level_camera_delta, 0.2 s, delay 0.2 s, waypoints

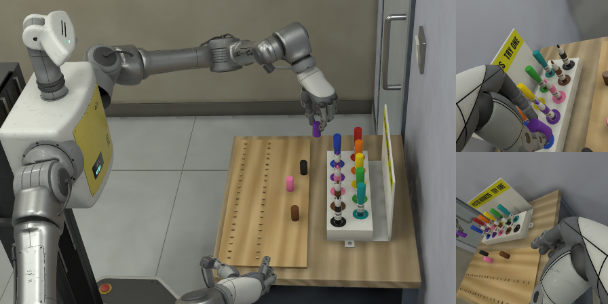R -84 1092 983, -18 32 93, 94 34 6, 104, tips 9 -10 133, 25 112 135, 6 113 135, -11 113 131. L 130 1087 1440, -1 100 0, -62 0 79, 9, tips 15 -32 135, 17 -66 135, 7 -47 77, -10 -43 68. Base. Camera 1269, -6 63 78, 100 10 0

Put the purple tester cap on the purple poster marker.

R500500500t500500500i500500500m500500500r500500500 L532492460501499499491t500497499i500503499m500500500r500500501 B499500500
